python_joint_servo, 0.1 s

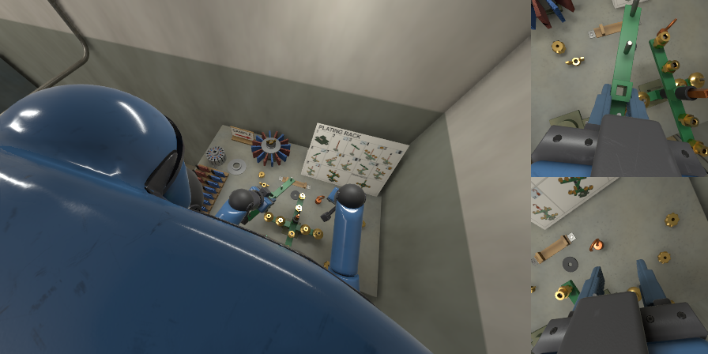R joints -27 2 115 -11 -101 29, 465 -63 1051, 33 -3 -94, -10 -100 0, 50. L joints -2 -37 140 7 -70 -11, 327 181 1044, 54 -13 -83, -23 -97 1, 26. Torso joints 844. Base. Camera 84 37 1752, 39 27 -88, 56 -83 0
right.servo_j([-0.477, 0.038, 2.014, -0.188, -1.760, 0.509])
right.gripper.move(0.050)
left.servo_j([-0.041, -0.653, 2.442, 0.116, -1.216, -0.192])
left.gripper.move(0.026)
torso.move(0.844)
base.move(0.000, 0.000, 0.000)

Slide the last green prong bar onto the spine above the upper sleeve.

right.servo_j([-0.378, 0.039, 1.911, -0.206, -1.658, 0.573])
left.servo_j([-0.014, -0.602, 2.449, 0.212, -1.296, -0.370])
left.gripper.move(0.015)
